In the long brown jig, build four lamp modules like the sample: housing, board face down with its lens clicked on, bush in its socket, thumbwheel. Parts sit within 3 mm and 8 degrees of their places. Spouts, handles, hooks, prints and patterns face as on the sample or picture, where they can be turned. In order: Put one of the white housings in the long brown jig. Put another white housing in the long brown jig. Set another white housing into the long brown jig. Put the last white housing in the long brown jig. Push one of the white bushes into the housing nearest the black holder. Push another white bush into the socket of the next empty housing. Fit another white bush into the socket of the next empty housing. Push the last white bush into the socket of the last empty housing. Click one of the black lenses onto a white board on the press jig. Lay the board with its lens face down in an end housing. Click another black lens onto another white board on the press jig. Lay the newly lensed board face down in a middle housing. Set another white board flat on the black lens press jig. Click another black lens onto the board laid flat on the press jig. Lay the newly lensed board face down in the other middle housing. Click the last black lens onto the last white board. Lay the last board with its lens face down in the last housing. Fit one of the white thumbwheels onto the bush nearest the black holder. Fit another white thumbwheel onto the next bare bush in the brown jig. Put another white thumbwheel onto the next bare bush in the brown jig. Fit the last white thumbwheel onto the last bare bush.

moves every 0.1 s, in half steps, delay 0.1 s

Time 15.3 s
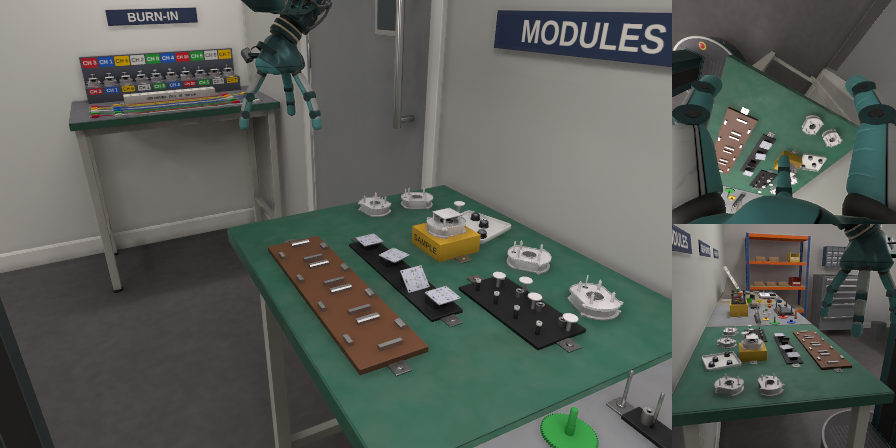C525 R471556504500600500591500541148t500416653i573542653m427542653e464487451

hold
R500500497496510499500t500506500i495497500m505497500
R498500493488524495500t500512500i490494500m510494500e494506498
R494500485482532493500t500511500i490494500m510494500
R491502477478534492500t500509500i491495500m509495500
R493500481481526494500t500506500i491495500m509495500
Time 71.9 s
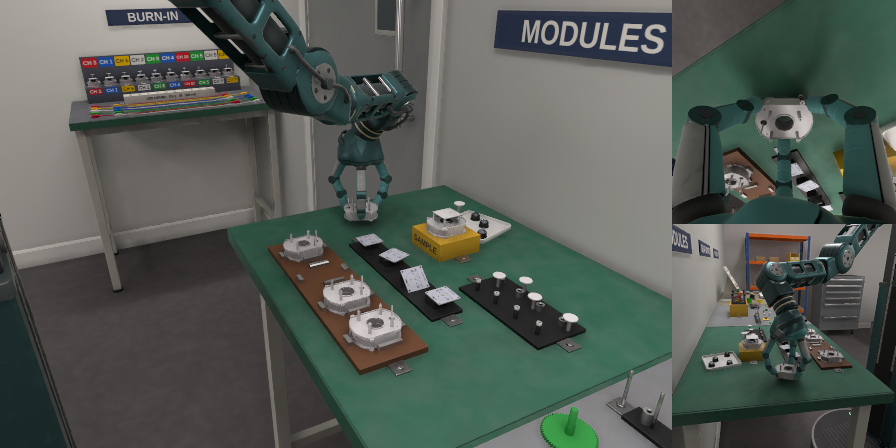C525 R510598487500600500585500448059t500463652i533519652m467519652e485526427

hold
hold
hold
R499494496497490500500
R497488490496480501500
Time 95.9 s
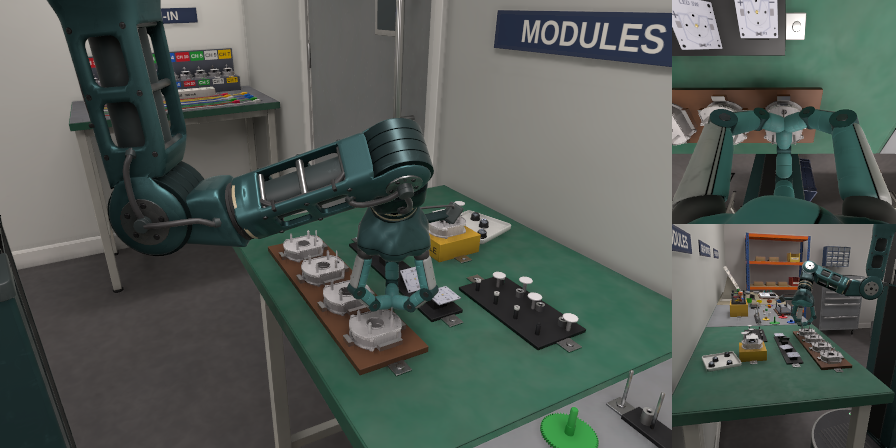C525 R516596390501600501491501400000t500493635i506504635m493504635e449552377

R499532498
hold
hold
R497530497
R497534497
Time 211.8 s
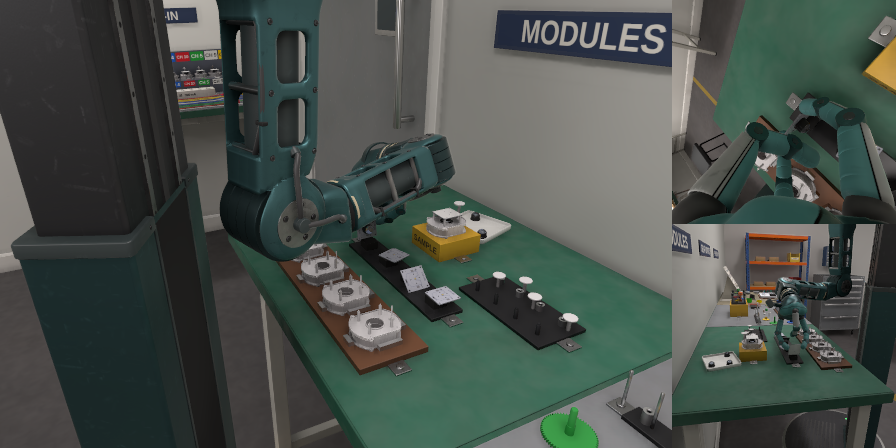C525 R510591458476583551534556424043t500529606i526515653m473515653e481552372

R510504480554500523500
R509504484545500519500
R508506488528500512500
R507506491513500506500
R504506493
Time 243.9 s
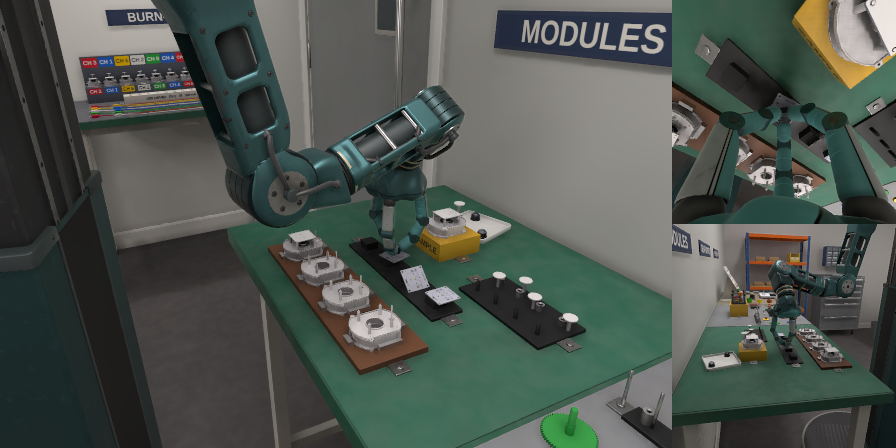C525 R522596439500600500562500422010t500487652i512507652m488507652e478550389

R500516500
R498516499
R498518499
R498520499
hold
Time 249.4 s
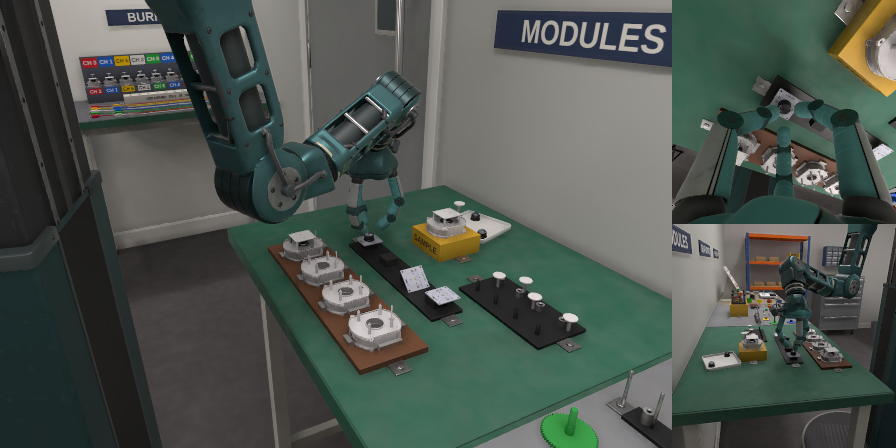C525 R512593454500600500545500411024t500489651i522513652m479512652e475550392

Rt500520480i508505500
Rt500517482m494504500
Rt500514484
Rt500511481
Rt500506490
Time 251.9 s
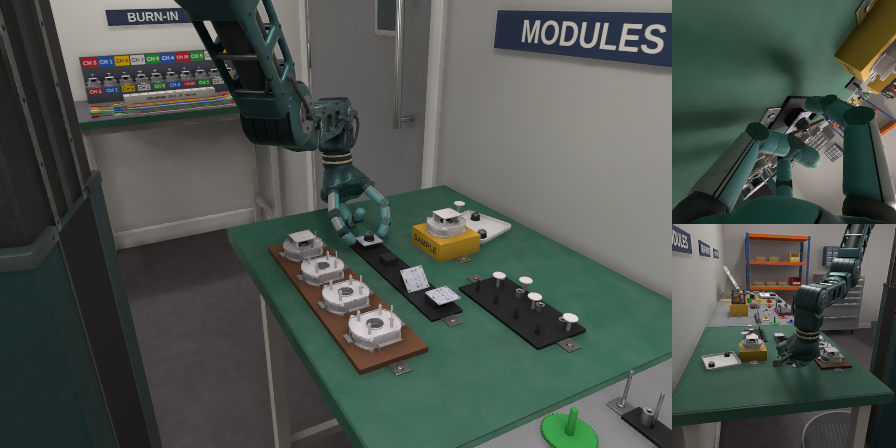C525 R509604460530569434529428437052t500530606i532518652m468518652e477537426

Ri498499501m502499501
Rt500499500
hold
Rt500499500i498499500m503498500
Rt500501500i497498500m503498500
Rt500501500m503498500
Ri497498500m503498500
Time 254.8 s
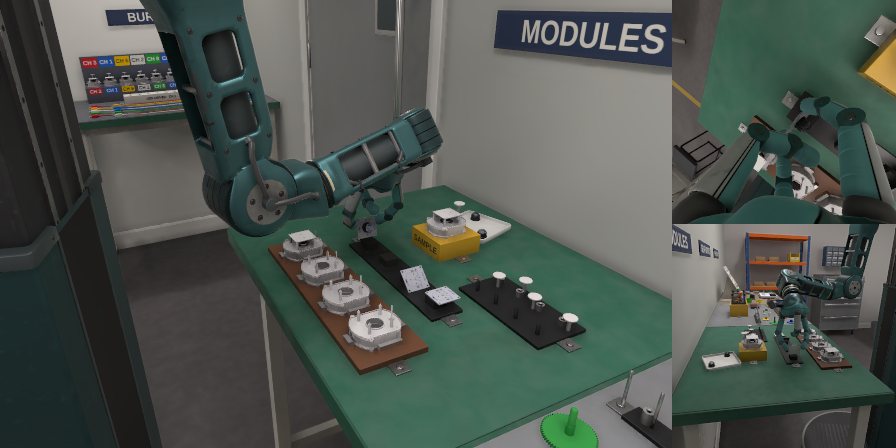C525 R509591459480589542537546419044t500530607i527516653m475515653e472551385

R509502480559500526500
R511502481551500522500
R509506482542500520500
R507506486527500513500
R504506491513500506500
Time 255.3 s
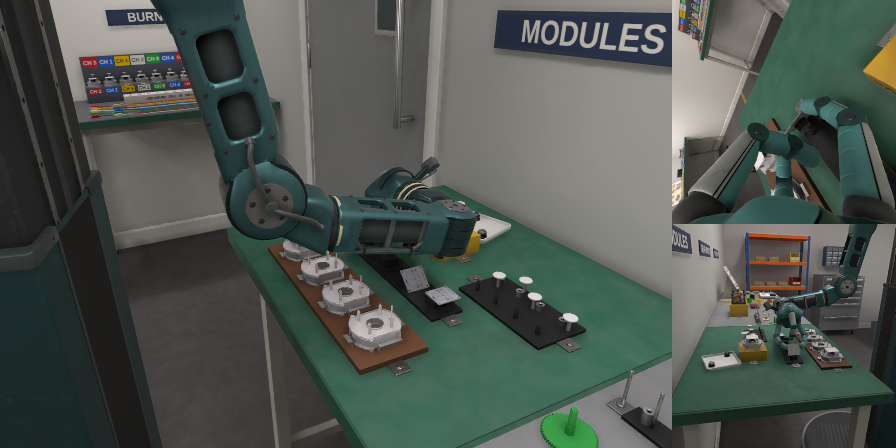C525 R512590455464553577522585452044t500530607i527516653m475515653e477551384

R503506493
R502506492
R502506492
R503506493
R503506495
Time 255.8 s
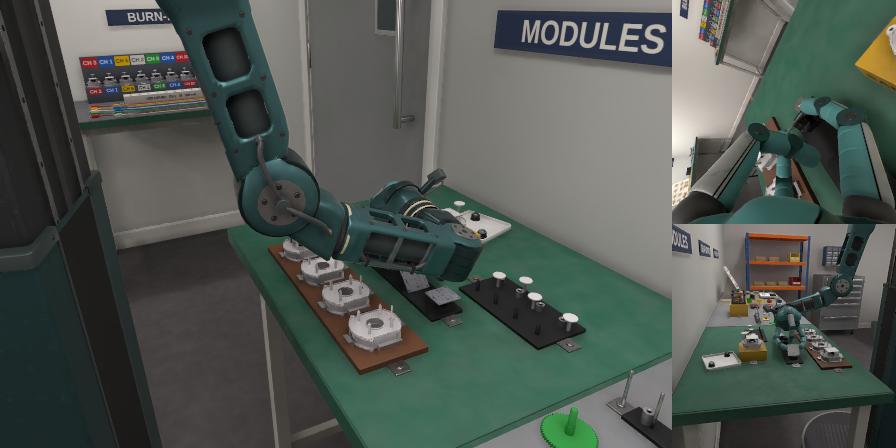C525 R512592453463547580519588457044t500530607i527516653m475515653e480550384

R501506498
R500504500
R499502502
hold
R500502500t500499500
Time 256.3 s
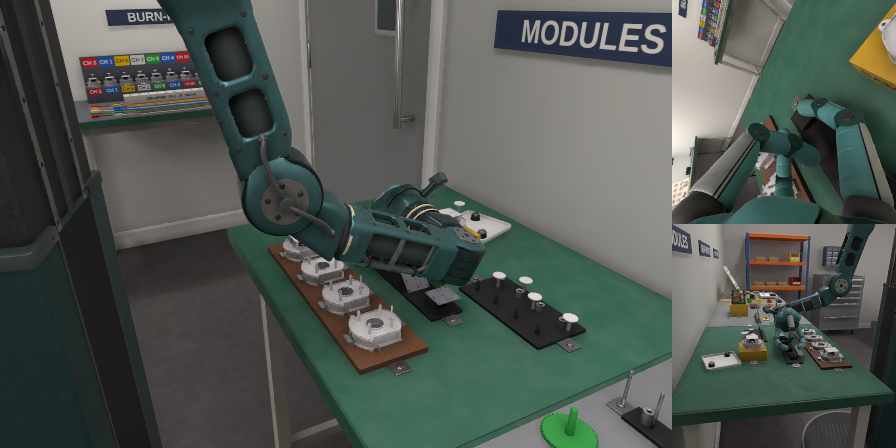C525 R513593452463547580519588457038t500530607i524514652m478513652e481550384

hold
Rt500500499
Rt500501500
Ri502501500m498501500
hold
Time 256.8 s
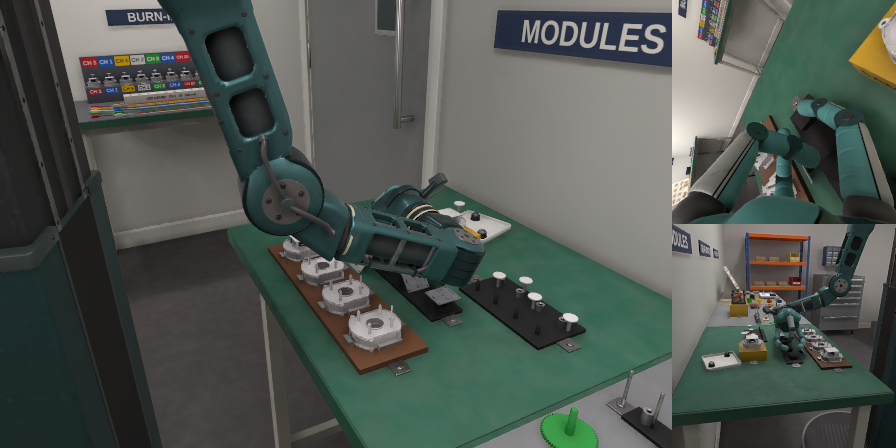C525 R513593452463547580519588457038t500530606i524514652m478513652e481550384

Rt500499500m498501500
Ri502501500m498501500
Ri502501500m498501500
Ri502501500m497501500
Ri502501500m497502500
Rt500501500i502501500
Ri502501500m497502500
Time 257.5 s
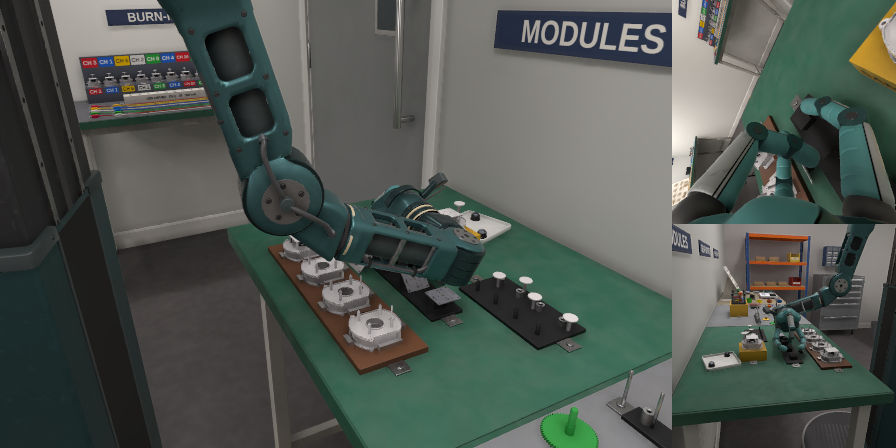C525 R513593452463547580519588457044t500529607i528516653m473515652e481550384

Rt500500499i502501500m497502501
Ri502501500
Ri502501500m497502500
Ri502501500
R500498500t500500501i502501500
R500490500502498496500
R498482499503496488500
R499476497507488472500t500500499
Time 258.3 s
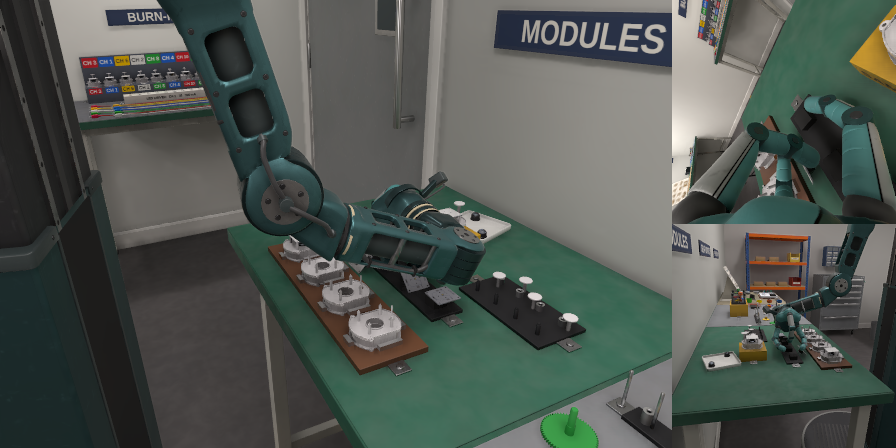C525 R513592452463547580520588457051t500529606i532518653m468518652e481550384

R500472496507478452500
R500474496508474433500
R496482494507474421500t500500501
R495490493505476416500
R495494493504478413500
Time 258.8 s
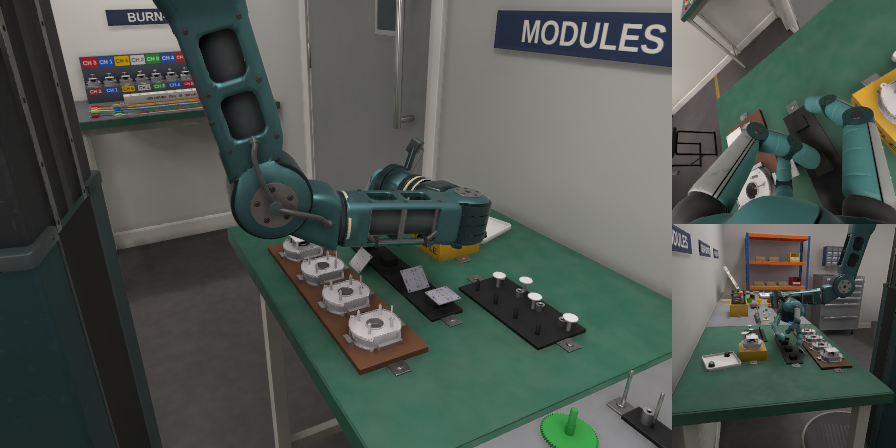C525 R513587451475558577566569470052t500529606i532518653m468518652e477551383

R495498493502478412500
R496500494501474414500t500500499
R498500495499466418500
R498502495499460420500
R499502493495454422500
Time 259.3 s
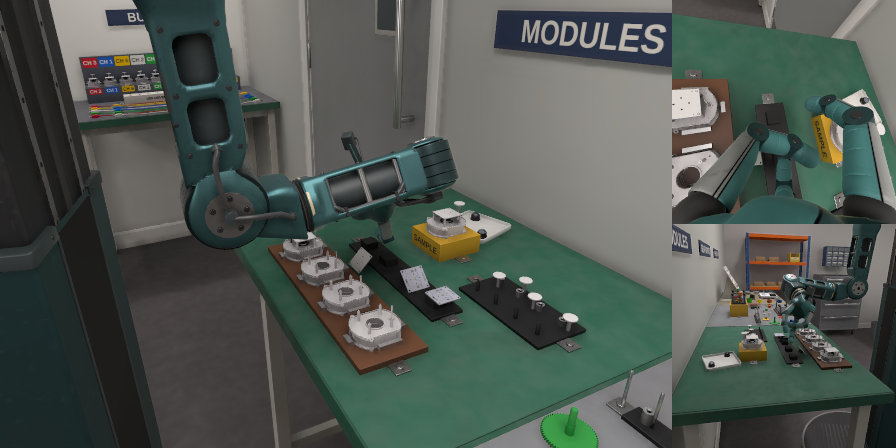C525 R513586449506564576600500492052t500529606i532518653m468518652e465552380

R499502493492450425500t500500501
R499502493490446429500
R499502493485442433500
R501502494482438436500t500500499
R501502494477436440500
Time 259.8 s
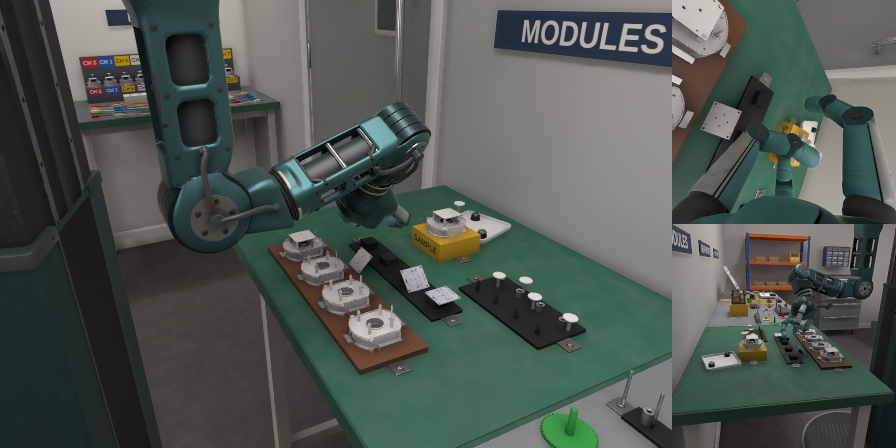C525 R512587447513563577571440537052t500529607i532518653m468518652e461552378

R501502494474434443500
R502500496470432446500t500500501
R502500496468432451500
R500502496464430454500
R501502494466430455500
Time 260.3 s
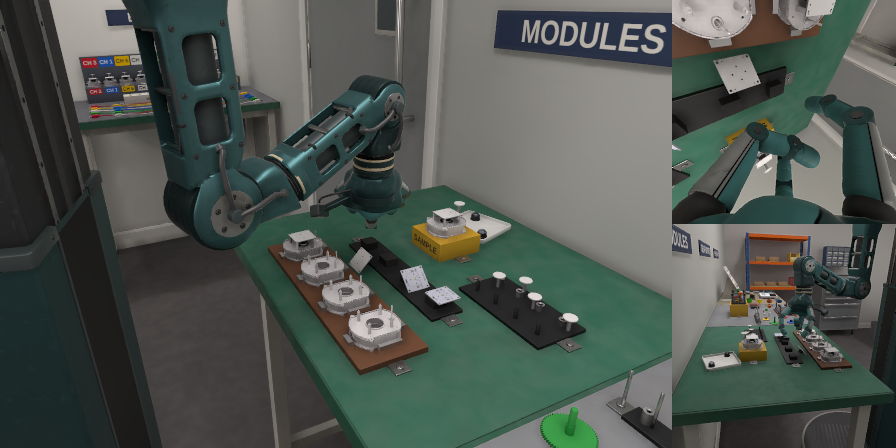C525 R512587446503576565501435576052t500529606i532518653m468518652e463552380

R500502496470430452500t500500499
R499502493474428452500
R497502492476426453500
R499502493476426453500
R498504495475426455500t500500501
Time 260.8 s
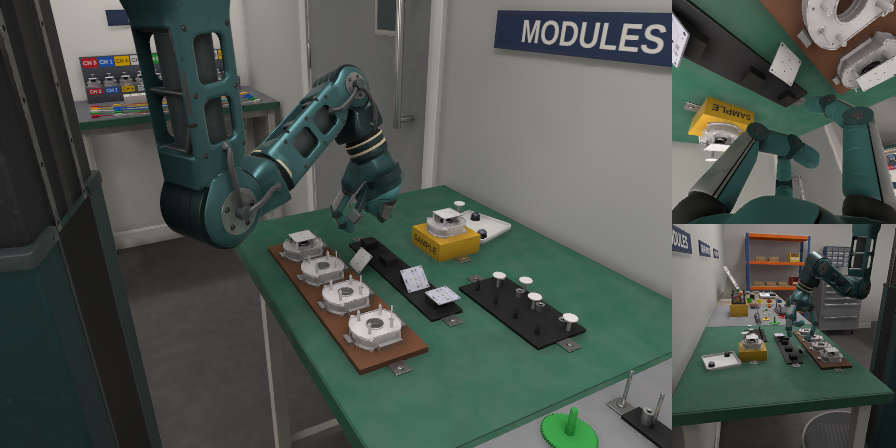C525 R512588444502589546436466569052t500529606i532518653m468518652e462552379

R498504495473426458500
R498504495470424461500
R496506494467424462500t500500499
R496508494466426464500
R498512495469434467500
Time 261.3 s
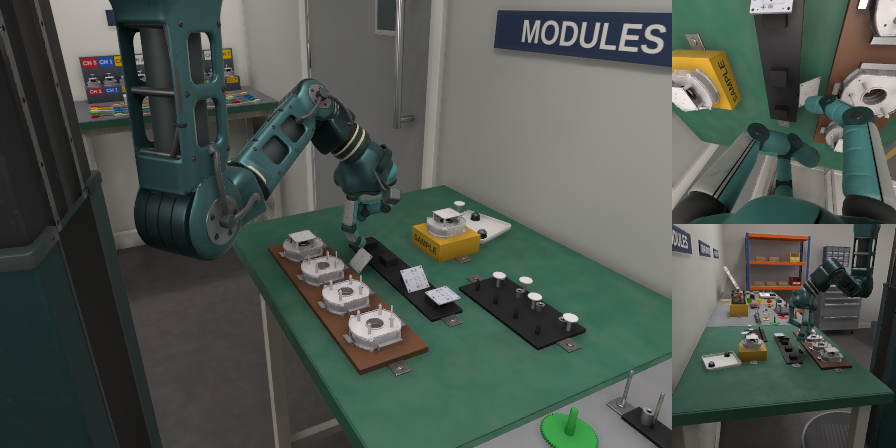C525 R512589442515596524401514504052t500529606i532518653m468518652e458551370

R498518495473446474500t500500501
R497520496481464484500
R498518499490482493500
R500512500497494496500
R501504498500498500500t500500499
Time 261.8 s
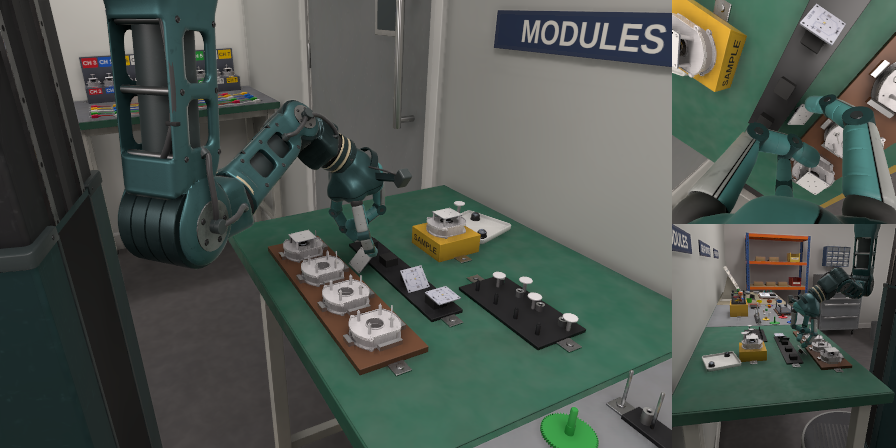C525 R512594440526596512413529460052t500529607i532518653m468518652e457551365

hold
hold
hold
Rt500500501
hold
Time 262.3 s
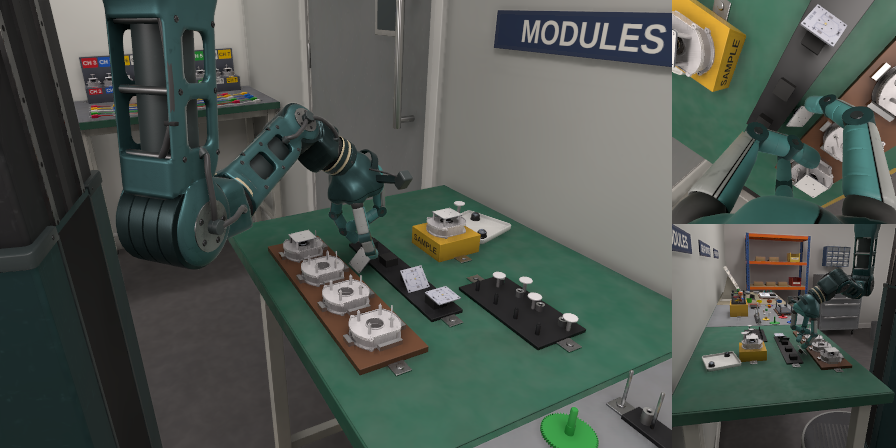C525 R512594440526596512414529459052t500529606i532518653m468518652e457551365

hold
Rt500500499
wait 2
R499504502t500500501
R499508502
R500512500
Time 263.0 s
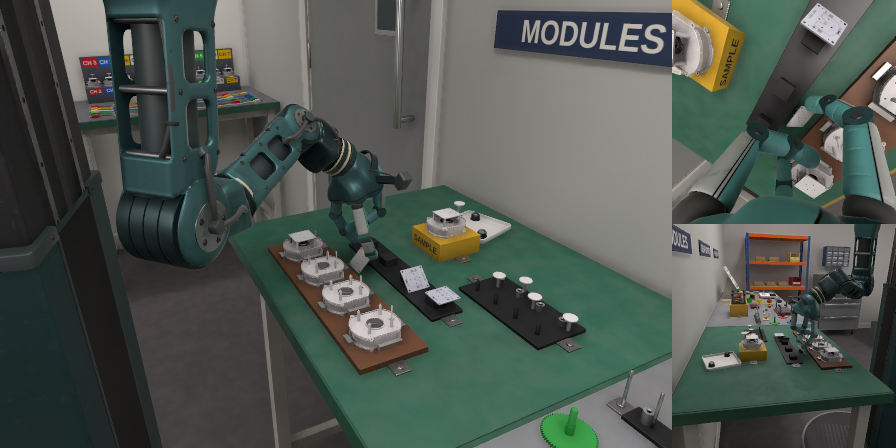C525 R512595440526596512413529459052t500530606i532518653m468518652e457551365

R500516500
R499516497t500500499
R498514499
R500510500501500498500
R500506500
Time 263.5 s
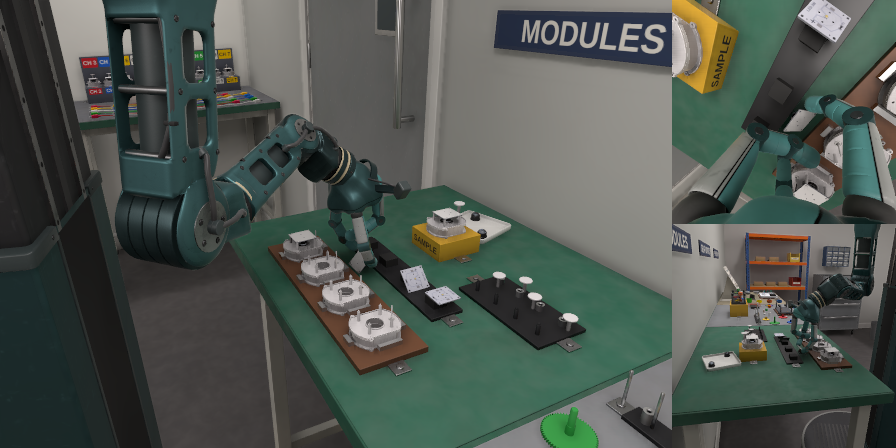C525 R512598440526596512414529459052t500530606i532518653m468518652e457551365

R500504500t500500501
hold
hold
Rt500500499
hold
R500498500
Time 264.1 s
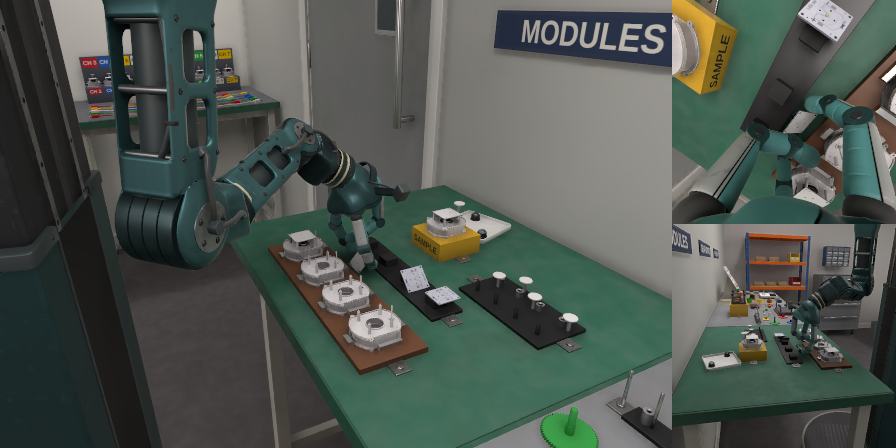C525 R512599440527596513414529459052t500530606i532518653m468518652e457551364

R502498501t500500501
hold
hold
hold
Rt500500499
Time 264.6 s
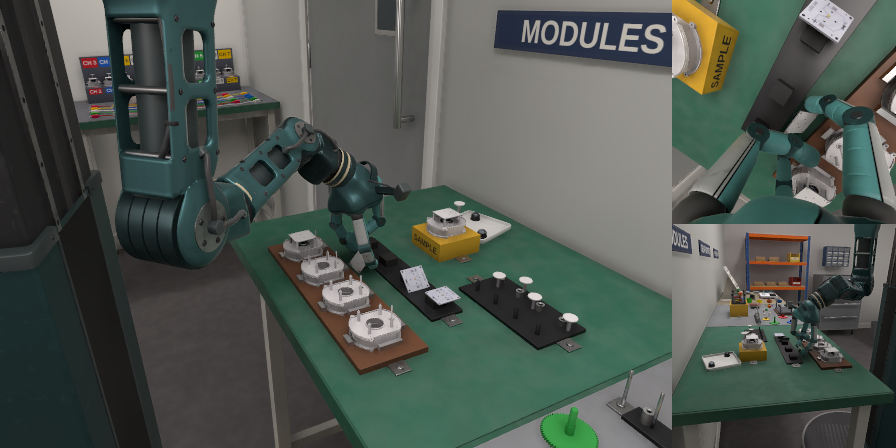C525 R512599440527596513414529459052t500530606i532518653m468518652e457551365

Ri498499500m502499500
Ri498499501m502499501
hold
Rt500500501i498499501m502499501
Ri497498500m502499500
Ri497498500m503498500
Rt500500499i496498499m503498500
Ri496498499
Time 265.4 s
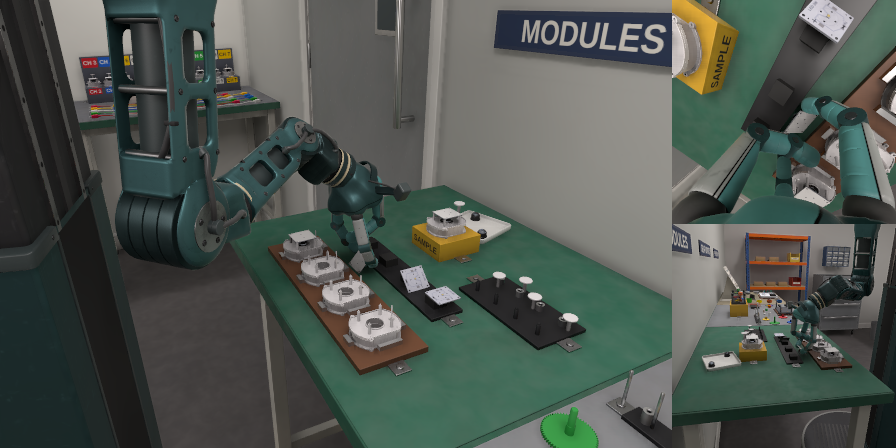C525 R512599440527596513414529459046t500530607i528516654m472516653e457551365

Rm503498499
Ri497498499m504498499
Rt500500501i496498499
hold
hold
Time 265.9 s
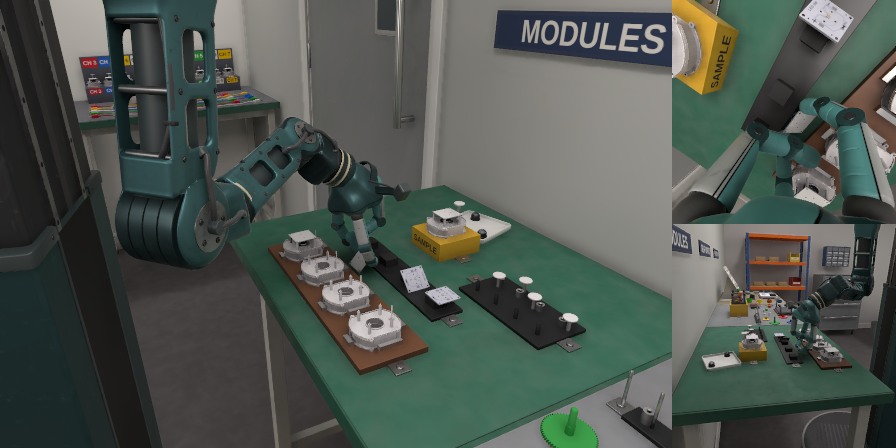C525 R512599440527596513414529459044t500530606i526515653m473515653e457551365

R500494500t500500499
R501488498502502501500
R499476497505508504500
R498468495510516507500
R497464492522532515500
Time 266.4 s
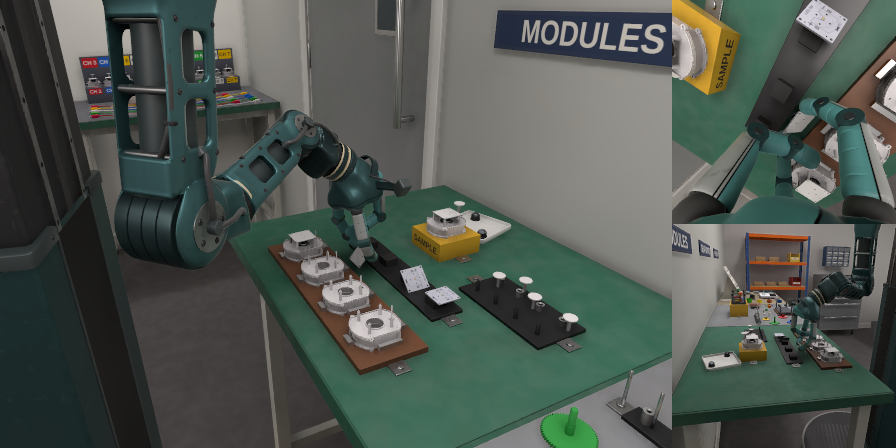C525 R512596440526596513412529462044t500530606i526515653m473515653e456551365

R497468488533548524500
R495476487538562532500
R493482486539570534500
R493486486536574535500
R493486486535574534500
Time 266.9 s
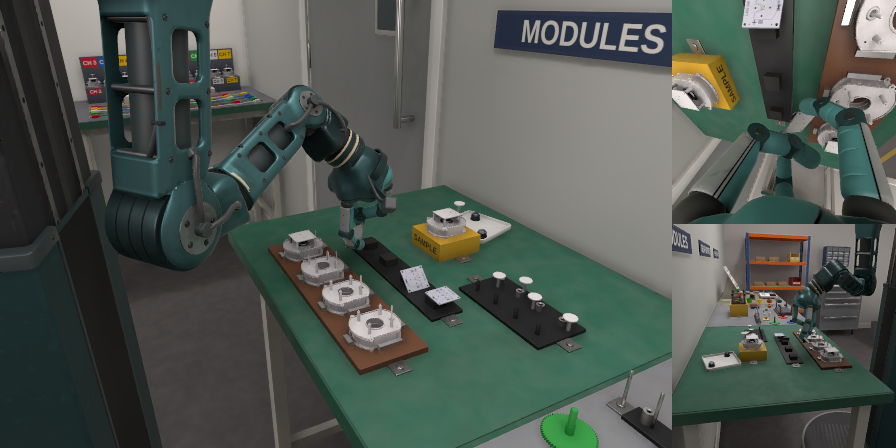C525 R510588437514593534402508519044t500530605i526515653m473515653e455550364

R493488486534576532500
R492490485532578531500
R490490484527580531500
R490490484526580528500
R493492488524580525500
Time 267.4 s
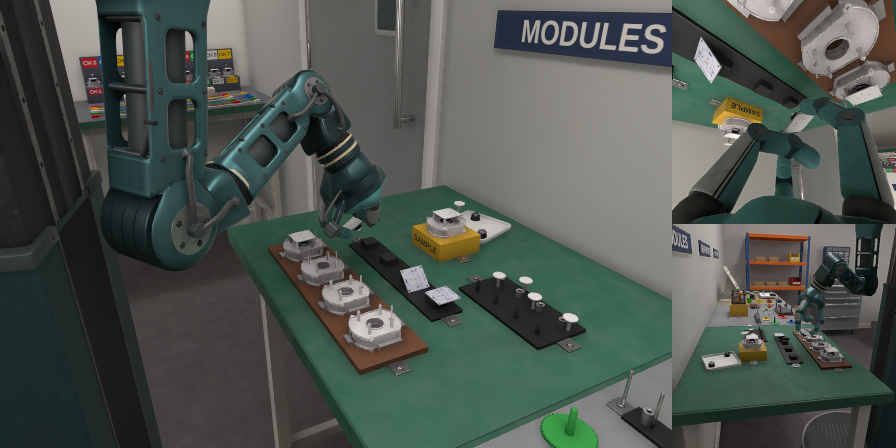C525 R508585433519585550441470575044t500530606i526515653m473515653e453550364

R494496488523578522500
R498500495525574517500
R504506500526572510500
R505510503525568508500
R505510503524568505500
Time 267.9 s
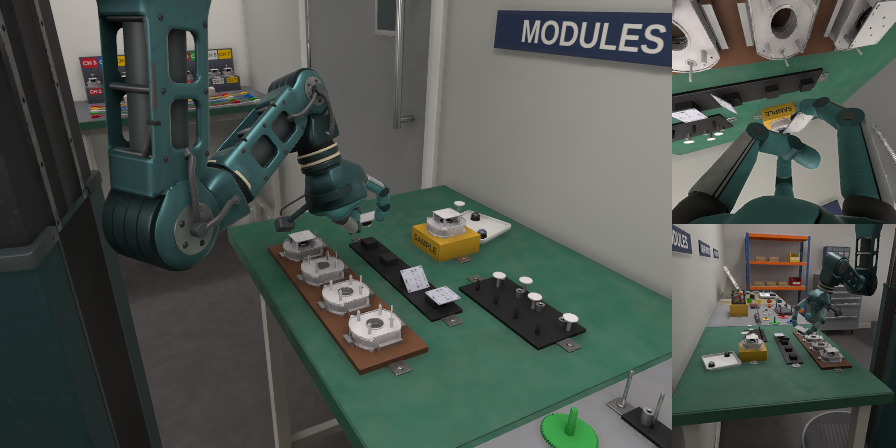C525 R508585432539578549499447585044t500530605i526515653m473515653e454550364

R502510501522566504500
R499508497521566503500
R494506490521566503500
R489502486521566503500
R485500480520568505500
